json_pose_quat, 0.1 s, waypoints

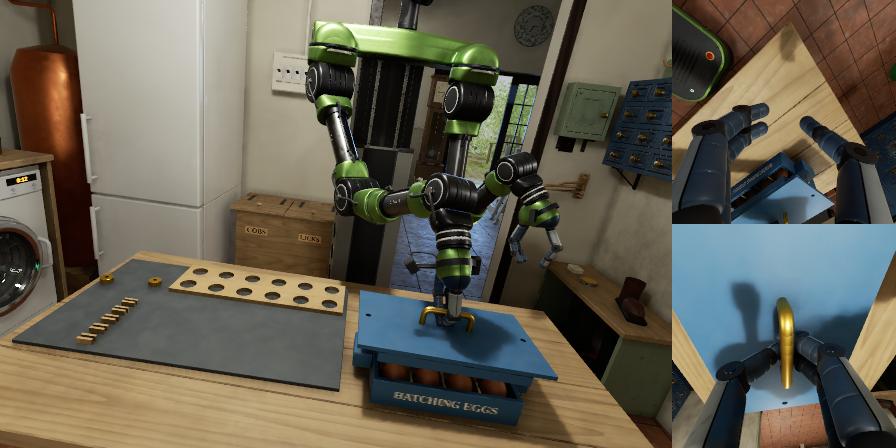R 690 -5 133, -7 13 -99, -99 11 8, 0, tips 0 -1 142, 12 -1 144, -12 0 145. L 468 304 177, 12 8 -99, 82 55 14, 34, tips 0 26 145, 12 -25 147, -12 -25 146. Base. Camera 1267 -319 501, -94 13 -32, 10 99 12
{"right": {"position": [0.690, -0.005, 0.133], "rotation": [0.020, -0.662, 0.746, 0.073], "gripper": 0.000, "thumb": [0.000, -0.001, 0.142], "index": [0.012, -0.001, 0.144], "middle": [-0.012, 0.000, 0.145]}, "left": {"position": [0.468, 0.304, 0.177], "rotation": [0.033, 0.470, 0.880, 0.062], "gripper": 0.034, "thumb": [0.000, 0.026, 0.145], "index": [0.012, -0.025, 0.147], "middle": [-0.012, -0.025, 0.146]}, "base": [0.000, 0.000, 0.000]}

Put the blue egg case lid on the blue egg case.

{"right": {"position": [0.689, -0.003, 0.123], "thumb": [0.000, 0.019, 0.129], "index": [0.012, -0.017, 0.135], "middle": [-0.012, -0.018, 0.135]}, "left": {"position": [0.468, 0.305, 0.177], "rotation": [0.031, 0.466, 0.882, 0.063], "gripper": 0.033, "thumb": [0.000, 0.025, 0.145], "index": [0.012, -0.024, 0.147], "middle": [-0.012, -0.026, 0.147]}, "base": [0.000, 0.000, 0.001]}
